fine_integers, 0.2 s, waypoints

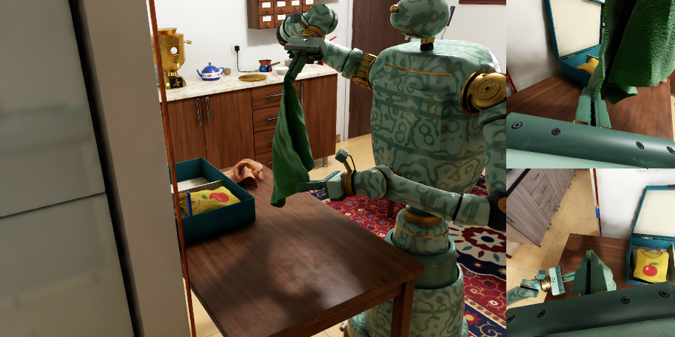R 471 -104 1283, 71 29 -65, 39 -92 2, 3. L 502 4 991, 52 -82 -23, -85 -51 -10, 3. Base. Camera 1138 946 1520, -42 -82 -38, -88 47 -5
47056,-10425,128284,-26663,-5516,-12385,350,50191,444,99136,17947,-11103,14999,290,0,0,0

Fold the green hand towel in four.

47707,-10867,127636,-26423,-6668,-12407,0,50565,2107,100568,18358,-11946,14587,253,3,-11,-1
